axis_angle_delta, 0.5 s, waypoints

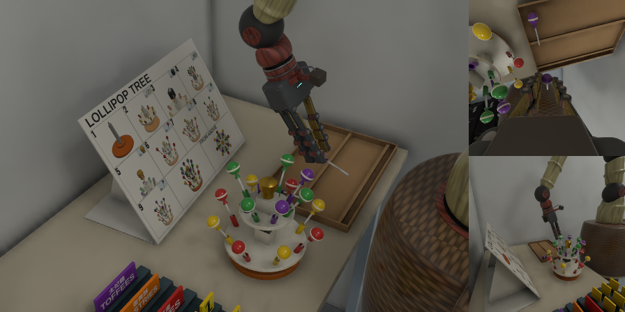R 388 -55 172, -41 -19 -89, 5 -98 19, 26. Base. Camera -51 712 788, 53 -61 -59, -76 -65 0

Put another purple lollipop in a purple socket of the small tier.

position: 1.3 8.4 11.9; rotation: -0.45 -0.87 -0.21 29.0; gripper: 2.1
